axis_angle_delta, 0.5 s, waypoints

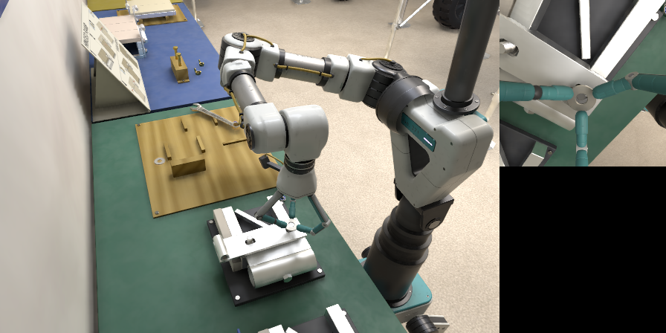R 417 40 70, 0 0 -100, -99 -11 0, 26, tips 0 -19 167, 17 10 167, -18 9 168. Base. Camera 658 509 730, -21 -72 -66, -96 28 0

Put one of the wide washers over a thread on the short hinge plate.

position: 0.0 0.0 -1.3; rotation: -0.03 -0.37 -0.93 0.4; gripper: 1.1; thumb: 0.0 0.3 -0.1; index: -0.4 -0.2 -0.1; middle: 0.5 -0.3 -0.2
